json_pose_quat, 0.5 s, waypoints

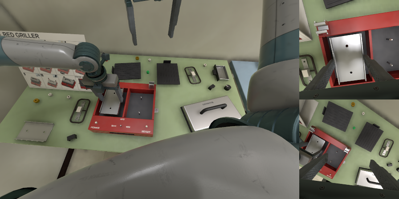R 497 -162 332, 0 0 -100, 0 -100 0, 128. L 453 70 78, 0 0 -100, -39 -92 0, 89. Base. Camera 119 -21 589, 46 -16 -87, -32 -95 0
{"right": {"position": [0.497, -0.162, 0.332], "rotation": [0.000, -1.000, 0.000, 0.001], "gripper": 0.128}, "left": {"position": [0.453, 0.070, 0.078], "rotation": [0.001, -0.980, 0.199, 0.001], "gripper": 0.089}, "base": [0.000, 0.000, 0.000]}

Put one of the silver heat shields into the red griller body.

{"right": {"rotation": [-0.002, -1.000, 0.000, 0.002]}, "left": {"position": [0.453, 0.071, 0.067], "rotation": [0.001, -0.980, 0.199, -0.001], "gripper": 0.080}}
